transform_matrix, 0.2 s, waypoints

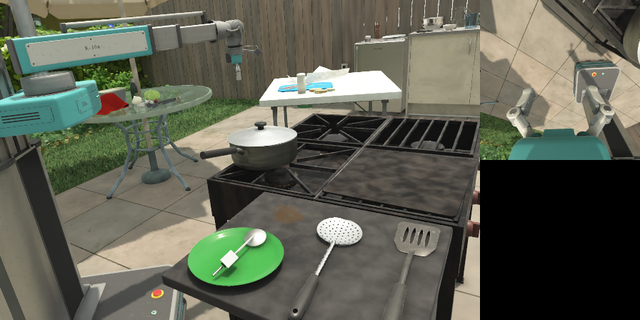R 631 405 1004, 0 0 -100, 0 -100 0, 70. Camera 541 -1125 1219, 4 94 -35, 99 -8 -11
matrix: 1.000 -0.005 0.001 0.631 -0.005 -1.000 0.000 0.405 0.001 0.000 -1.000 1.004; gripper: 0.070

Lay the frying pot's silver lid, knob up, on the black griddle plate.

matrix: 0.995 -0.101 0.000 0.640 -0.101 -0.995 0.000 0.334 0.000 0.000 -1.000 1.003
